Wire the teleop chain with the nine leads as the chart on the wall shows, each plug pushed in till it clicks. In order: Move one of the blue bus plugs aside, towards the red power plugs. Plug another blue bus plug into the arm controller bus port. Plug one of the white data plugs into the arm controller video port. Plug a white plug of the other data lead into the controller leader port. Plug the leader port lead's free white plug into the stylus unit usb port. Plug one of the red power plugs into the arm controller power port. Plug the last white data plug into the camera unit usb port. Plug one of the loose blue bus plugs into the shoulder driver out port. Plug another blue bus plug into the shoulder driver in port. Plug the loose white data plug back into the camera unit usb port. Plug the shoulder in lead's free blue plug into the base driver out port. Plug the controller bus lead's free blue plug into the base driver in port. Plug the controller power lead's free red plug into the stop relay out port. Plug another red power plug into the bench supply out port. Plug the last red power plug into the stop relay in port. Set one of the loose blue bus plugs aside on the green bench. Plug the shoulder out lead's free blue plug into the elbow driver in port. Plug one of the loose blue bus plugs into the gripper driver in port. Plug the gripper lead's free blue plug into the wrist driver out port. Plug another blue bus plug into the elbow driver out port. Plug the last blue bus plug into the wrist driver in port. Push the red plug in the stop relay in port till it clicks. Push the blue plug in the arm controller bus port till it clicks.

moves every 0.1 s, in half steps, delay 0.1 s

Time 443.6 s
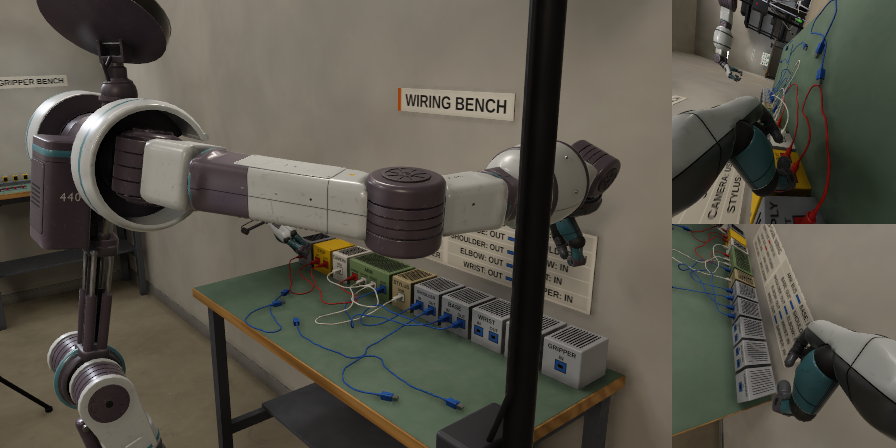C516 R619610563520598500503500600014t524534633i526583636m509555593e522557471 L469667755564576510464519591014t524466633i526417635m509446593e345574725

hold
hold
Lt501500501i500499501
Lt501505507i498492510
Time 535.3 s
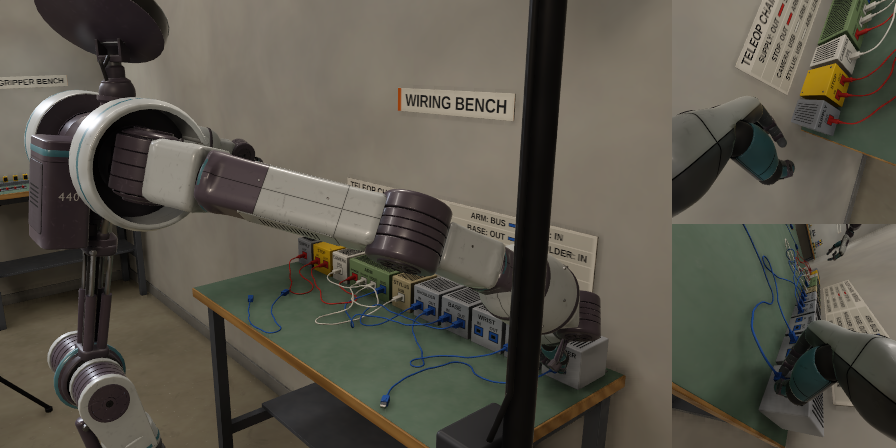C516 R617672568546581536442497581001t523542653i524571655m509556578e526570485 L443634794498592539400500495014t521466653i523417655m509446593e320561723

R518500512e504504517
R515504512e503506519
R515504512
R516502513
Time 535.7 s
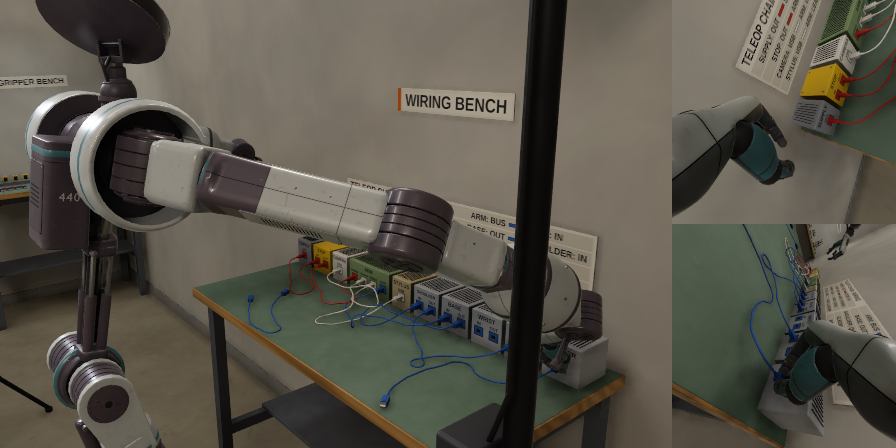C516 R618672569546581536442497581001t524542653i525571655m509556578e526570486 L443635794498592539400500495014t521466653i523417655m509446593e320561723

R518504512
hold
hold
R510504508
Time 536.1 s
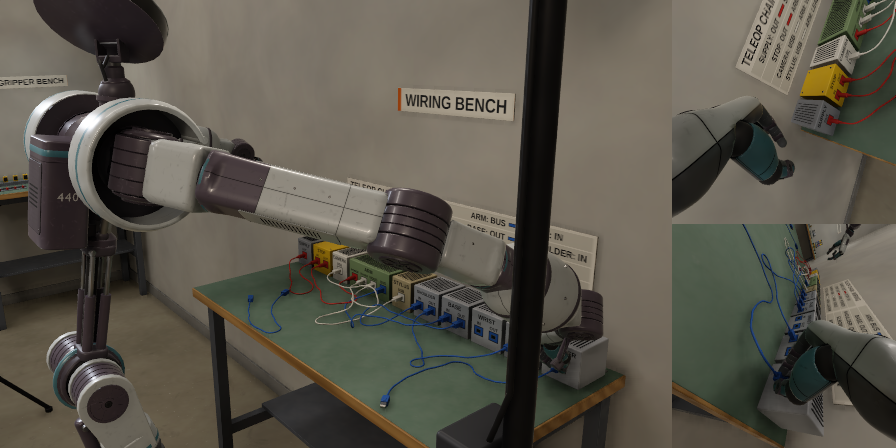C516 R618672569546581536442497581001t524542653i525571655m509556578e526570487 L443634794498592539400500495014t521466653i523417655m509446593e320561723

R502504503
R498504501t500526490i504472487
R494502499
hold
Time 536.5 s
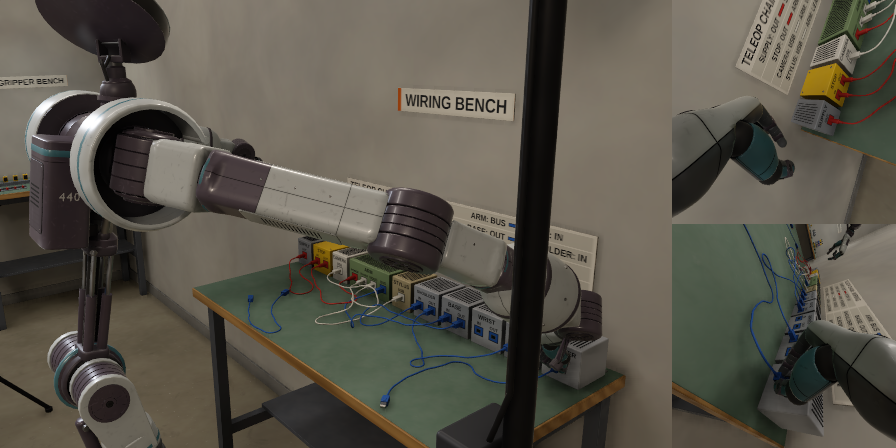C516 R618672569547581536442497581001t523542653i526571655m509556578e526569486 L443635794498592539400500495014t521466653i523417655m509446593e320561723

hold
hold
Rt502527490i501473488
R500500500500500500500
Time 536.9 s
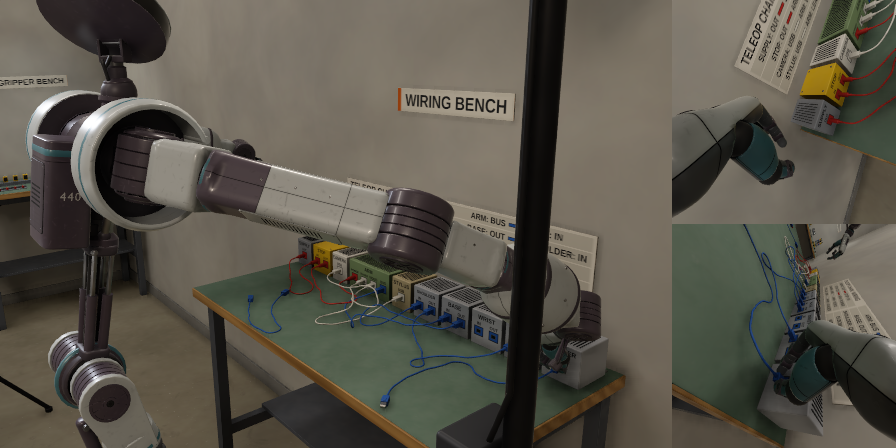C516 R618672569547580536442497582001t523541653i529571655m509556578e526569485 L443635794498592539400500495014t521466653i523417655m509446593e320561723

hold
hold
hold
R500500500
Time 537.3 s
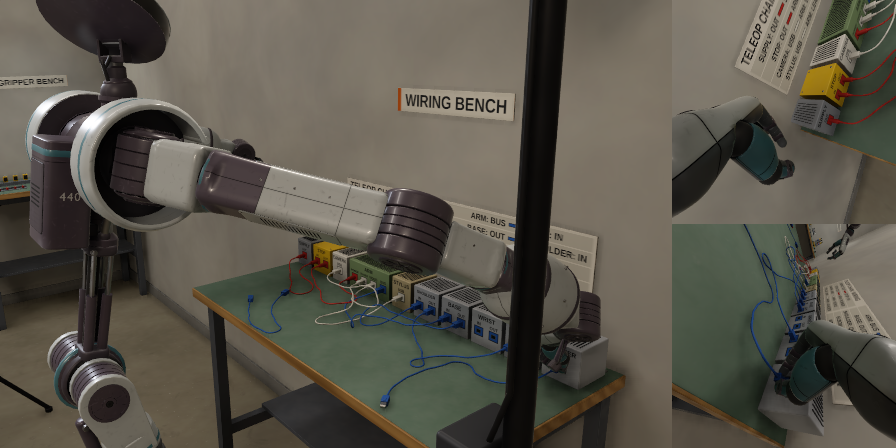C516 R617672569547580536442497582001t522542653i524571655m509556578e526570485 L443635794498592539400500495014t521466653i523417655m509446593e320561723

hold
Rt505527490i505473488
hold
Rt505525491i505474489
Rt501512497i501487496
R497502499t499500500i499500500
Rt499500500
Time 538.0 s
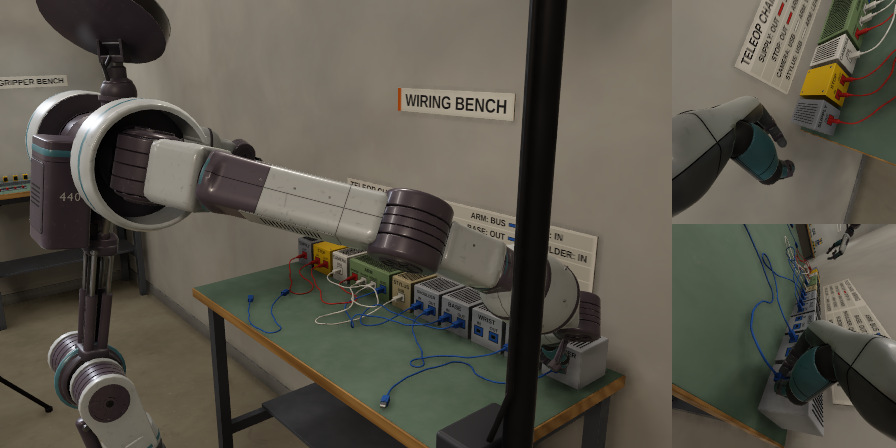C516 R617672569547580536442497582002t522541653i524572655m509556578e526569485 L443635794498592539400500495014t521466653i523417655m509446593e320561723

Rt500499500i500500499
Ri500500499
Rt501499499i500501499
Rt500495500i499505500m500500502
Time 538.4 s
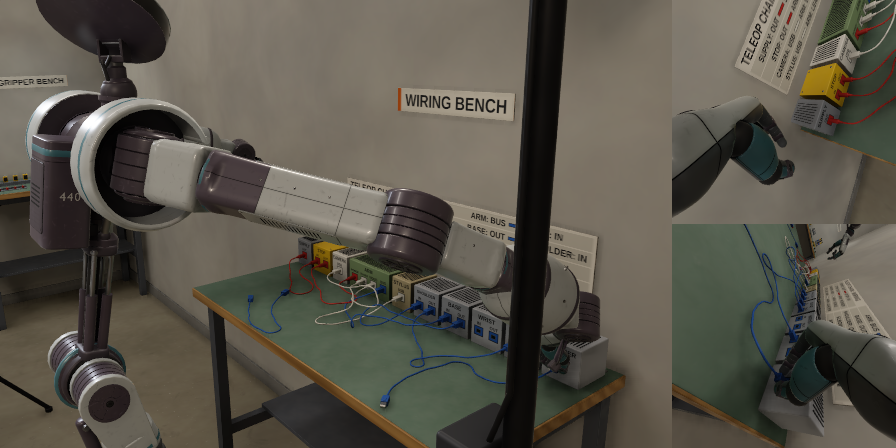C516 R617672569547580536442497582005t522539653i524574655m509556578e526569485 L443635794498592539400500495014t521466653i523417655m509446593e320561723

Rt500491500i499511500m500499506
Rt500493500i499509500m500499505
Rt500498500i500504500m500499508
Rt500502500m500501505
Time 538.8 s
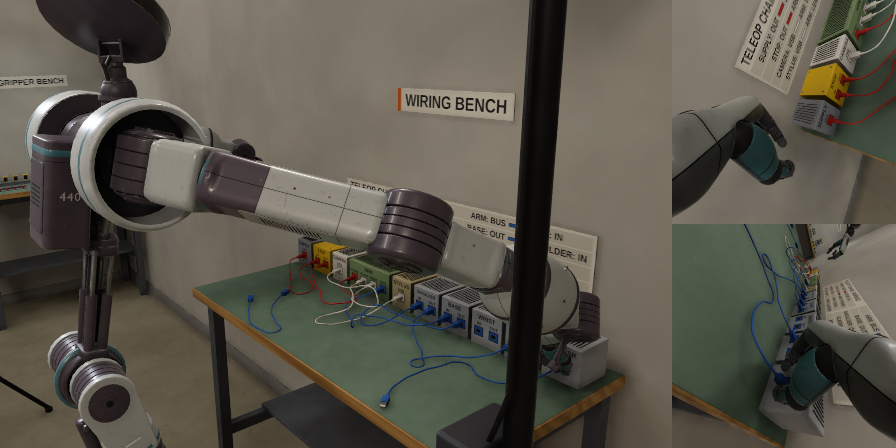C516 R617672569547580536442497582017t522531653i523583655m509555584e526570485 L443635794498592539400500495014t521466653i523417655m509446593e320561723

Ri500499500m500502505
R491492494m500500503
R480482485499500503500m500500502
R468472478499502503500m500500502
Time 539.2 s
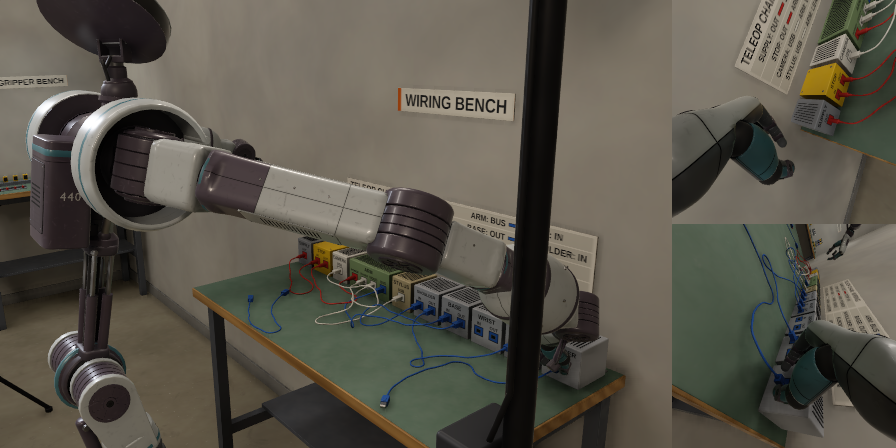C516 R616672568547580536442497582015t522533653i523583655m509555590e525569484 L443635795498592539400500495014t521466653i523417655m509446593e320561723

R459468475501504502500m500500502
R453468476505512504500
R449474479510522508500m500499501
R449480486515530512500m500499501
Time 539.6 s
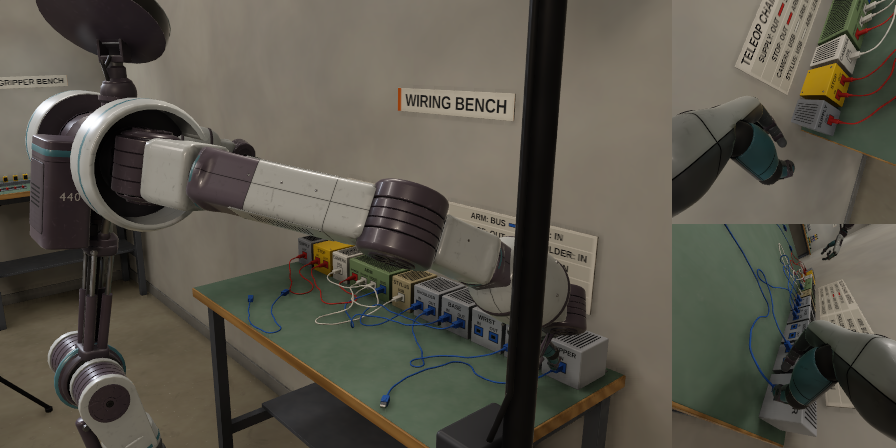C516 R608665563547581534448494585015t522534653i523583655m509555592e521563471 L443635794498592539400500495014t521466653i523417655m509446593e320561723

R452486489520536518500
R457488493520538523500
R459492494521542527500
R457494498519546528500
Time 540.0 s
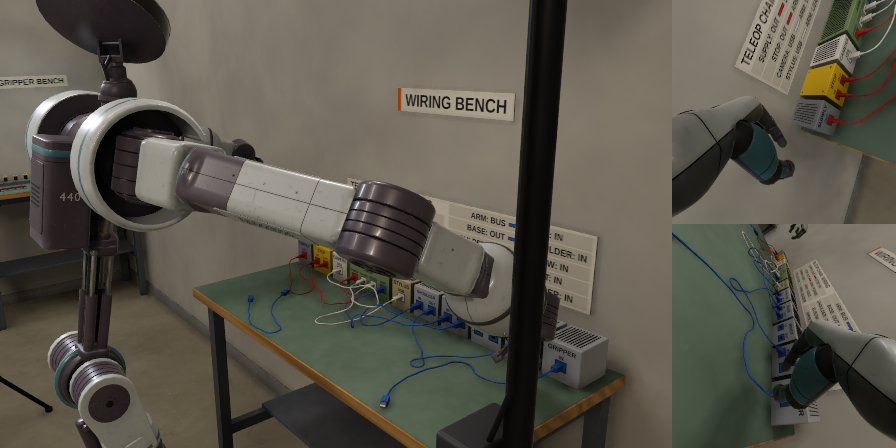C516 R598662561545583532473478594014t522534653i523582655m509554593e514561458 L443635794498592539400500495014t521466653i523417655m509446593e320561723

R452494496516550528500
R446492498514554527500
R443490498511556531500
R440490497510558532500
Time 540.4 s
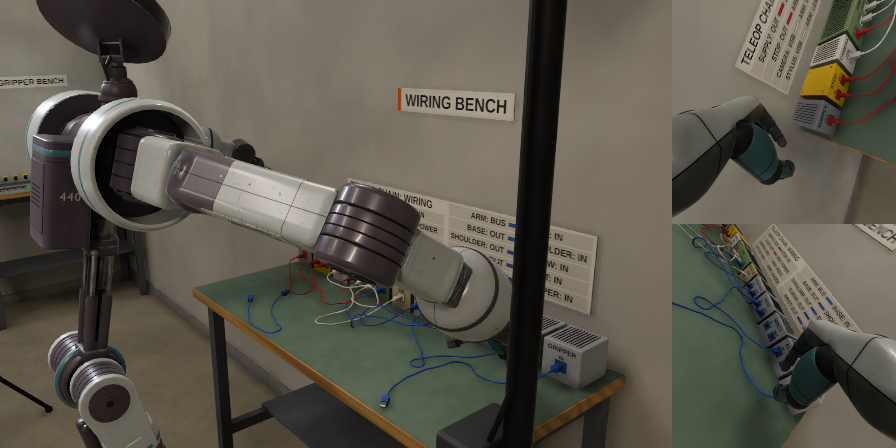C516 R588661560538589526514467593014t522534653i523582655m509554593e507560448 L443635794498592539400500495014t521466653i523417655m509446593e320561723

R443492498507558532500
R440496497505560533500
R441494499502560532500
R438496498500560532500
